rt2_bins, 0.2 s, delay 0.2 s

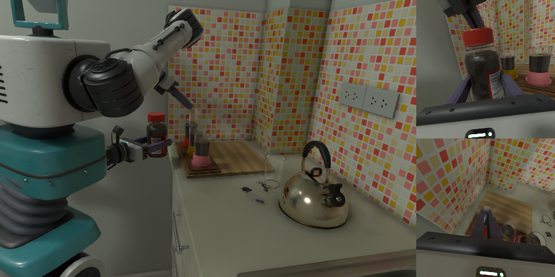R 611 -53 206, 64 -39 -67, -52 -85 0, 9. L 467 -21 88, 99 -16 0, -16 -99 0, 74. Base. Camera -332 -654 437, 84 45 -32, 48 -87 5

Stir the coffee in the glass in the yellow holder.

0 127 134 127 128 128 128 255 128 128 128 128 128 128 127 128 128 128
